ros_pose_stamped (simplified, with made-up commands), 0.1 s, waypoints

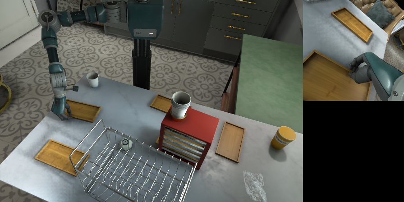R 486 -408 15, -20 17 -96, 94 -26 -24, 2, tips 16 38 124, 27 54 125, 10 55 124, -10 41 62, -21 40 56. Base. Camera 1241 6 947, -69 5 -73, 2 100 5
pose: {position: {x: 0.4858, y: -0.4077, z: 0.0151}, orientation: {x: -0.792, y: -0.596, z: 0.030, w: 0.129}}
gripper: {position: 0.0015}
thumb: {thumb_x: 0.0163, thumb_y: 0.0378, thumb_z: 0.1241}
index: {index_x: 0.0271, index_y: 0.0537, index_z: 0.1245}
middle: {middle_x: 0.0095, middle_y: 0.0550, middle_z: 0.1241}
ring: {ring_x: -0.0099, ring_y: 0.0405, ring_z: 0.0618}
little: {little_x: -0.0208, little_y: 0.0395, little_z: 0.0560}
base: {forward: 0.0000, left: 0.0000, turn_left: 0.000}

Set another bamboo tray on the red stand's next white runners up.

pose: {position: {x: 0.4850, y: -0.4068, z: 0.0139}, orientation: {x: -0.791, y: -0.597, z: 0.024, w: 0.129}}
gripper: {position: 0.0000}
thumb: {thumb_x: 0.0200, thumb_y: 0.0721, thumb_z: 0.1063}
index: {index_x: 0.0199, index_y: 0.0392, index_z: 0.1173}
middle: {middle_x: 0.0053, middle_y: 0.0407, middle_z: 0.1164}
ring: {ring_x: -0.0099, ring_y: 0.0405, ring_z: 0.0589}
little: {little_x: -0.0209, little_y: 0.0399, little_z: 0.0533}
